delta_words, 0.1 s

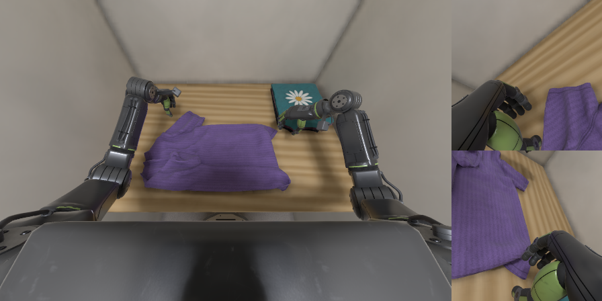R 265 515 401, 0 100 0, -81 0 58, 42, tips 15 18 125, 21 76 125, 4 75 125, -13 76 121, -28 78 109. L -252 512 513, 0 100 1, 0 1 -100, 42, tips 15 -18 124, 21 -75 125, 4 -75 125, -13 -76 122, -28 -78 109. Base. Head 0 60. Camera 647, 0 87 50, 100 0 0

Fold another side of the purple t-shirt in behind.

R left 1 down 4 away 5 cw 1 close 1t500501500i500500500m500500500r500500500l500499500 L right 2 down 4 away 4 tipaway 0 open 1t500500500i500500500m500500500r500500500l500500500 B500500500 E499500
